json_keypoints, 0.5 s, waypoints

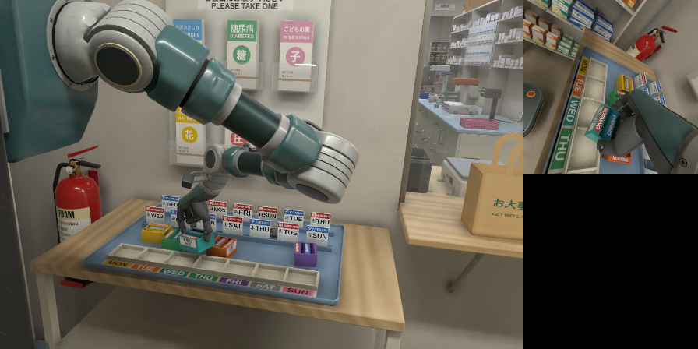R 412 -126 88, -3 -11 -99, 41 91 -12, 41, tips 15 9 124, 15 87 125, 6 45 63, -10 43 56, -22 42 50. Base. Camera -476 -450 527, 94 17 -28, 19 -98 3
{"arm": {"points": [415.8, -112.2, 207.4, 399.3, -153.4, 91.8, 424.4, -97.8, 84.7], "thumb": [15.1, 9.2, 124.3], "index": [14.6, 86.6, 125.3], "middle": [6.1, 44.7, 63.0], "ring": [-9.9, 43.1, 55.6], "little": [-21.7, 41.8, 50.5]}, "base": [0.0, 0.0, 0.000]}

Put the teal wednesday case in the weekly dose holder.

{"arm": {"points": [393.2, -76.5, 192.9, 394.1, -116.8, 77.5, 395.5, -70.6, 70.8], "thumb": [16.1, 27.3, 122.3], "index": [16.0, 67.6, 124.3], "middle": [6.1, 44.7, 62.9], "ring": [-10.0, 43.4, 55.4], "little": [-21.3, 41.8, 50.5]}, "base": [-0.1, -0.1, 0.000]}
